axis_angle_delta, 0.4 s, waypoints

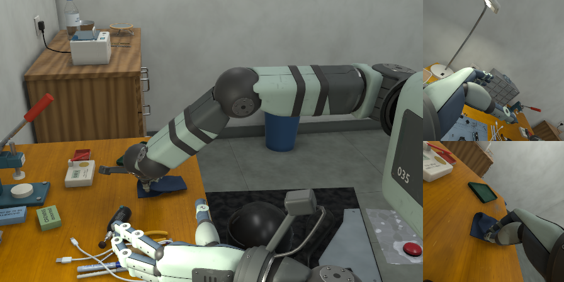R 548 -447 35, 5 -23 -97, -32 -92 21, 0, tips 13 33 105, 14 44 106, 5 37 58, -8 35 52. L 523 111 334, 32 -95 3, -95 -32 4, 81, tips 13 10 103, 18 -89 104, 3 -89 105, -11 -90 102. Camera 527 520 628, -13 -89 -44, -99 14 0

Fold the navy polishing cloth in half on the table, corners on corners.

right position: 0.8 -0.3 0.9; rotation: 0.36 -0.68 0.64 3.0; gripper: 0.0; thumb: 0.0 0.7 -0.2; index: 0.1 -0.6 -0.2; middle: 0.0 0.0 0.0; ring: 0.0 0.0 0.0
left position: 0.0 0.0 0.0
